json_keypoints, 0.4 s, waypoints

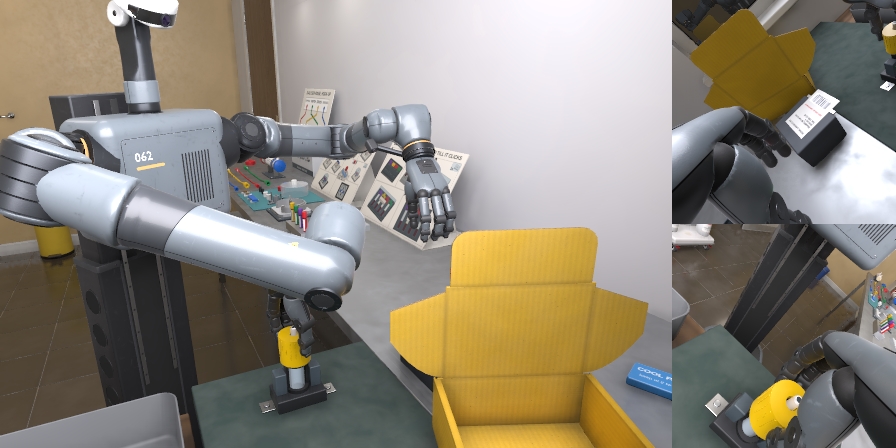R 496 -91 108, 0 -1 -100, -94 35 0, 39, tips 11 19 123, 26 74 124, 6 76 125, -15 69 121. L 543 249 201, -1 0 -100, -76 65 0, 60, tips 16 -8 124, 27 -85 125, 6 -85 124, -16 -85 121. Base. Camera 939 -557 496, -57 76 -30, 81 59 -4
{"right": {"points": [496.8, -89.5, 227.9, 524.1, -101.1, 107.9, 468.7, -80.1, 107.9], "thumb": [11.1, 19.1, 122.9], "index": [26.0, 73.9, 124.4], "middle": [5.6, 75.8, 124.5], "ring": [-14.5, 68.6, 120.7]}, "left": {"points": [543.3, 248.9, 321.3, 512.2, 274.7, 201.5, 573.1, 223.2, 201.1], "thumb": [16.2, -8.5, 123.8], "index": [27.0, -84.8, 124.5], "middle": [5.6, -84.6, 124.3], "ring": [-16.0, -84.7, 121.2]}, "base": [0.0, 0.0, 0.000]}

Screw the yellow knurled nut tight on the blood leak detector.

{"right": {"points": [497.6, -88.7, 228.4, 518.9, -98.1, 108.4, 475.6, -81.2, 108.4], "thumb": [11.0, 18.4, 123.0], "middle": [5.6, 75.7, 124.5], "ring": [-14.8, 68.5, 120.8]}, "left": {"points": [543.3, 249.2, 321.4, 512.3, 275.6, 201.7, 572.6, 223.6, 201.1], "thumb": [16.4, -8.6, 123.8], "index": [26.7, -85.0, 124.5], "middle": [5.6, -84.8, 124.3], "ring": [-16.2, -84.2, 121.1]}}
